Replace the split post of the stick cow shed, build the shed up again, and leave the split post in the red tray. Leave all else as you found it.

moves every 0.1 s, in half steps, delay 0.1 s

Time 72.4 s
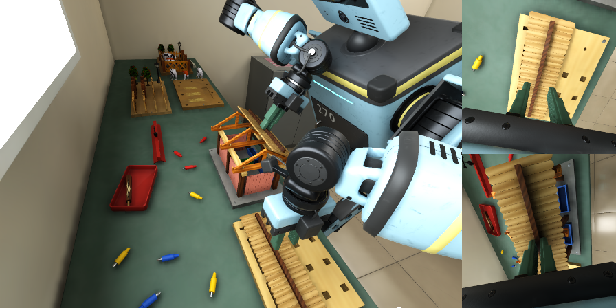C538 R530580384453587483582550530007e507517452 L534601309500600500595500532030e600538271

R496508498 L499560501e490514501
R500506500 L500546500e494516500
R503506500 L500526500
R504504502
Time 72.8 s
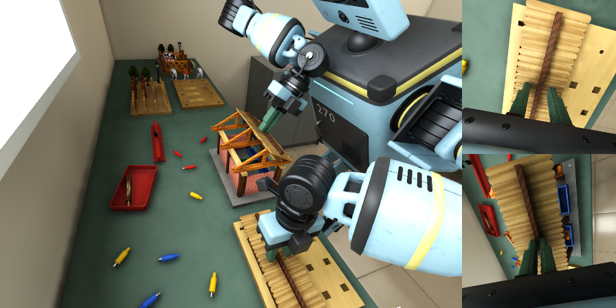C538 R529582384453587483582550529007e507518452 L533613309500600500595500532030e599542270

R503502500
L500500500
R500500500
hold
R500500500500500500523 L500500500500500500470
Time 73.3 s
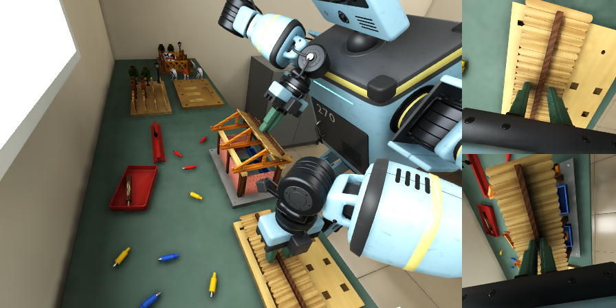C538 R530582384453587483582550530007e507518451 L533613309500600500595500532030e599542270

hold
hold
hold
R501496501 L500496500
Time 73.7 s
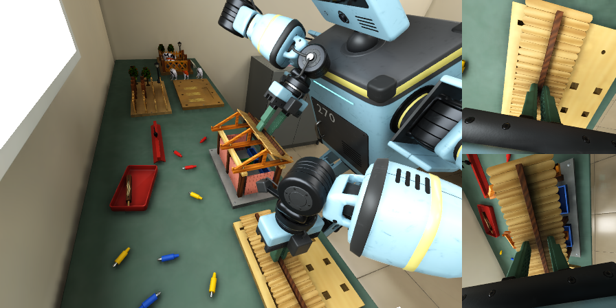C538 R530582384453587483582550530030e507518451 L533613309500600500595500532007e599542270

R503476506 L500478500
R497454511500500497500 L499454501
R471434516502500493500 L498426507500500497500
R441428519503500489500 L495404515
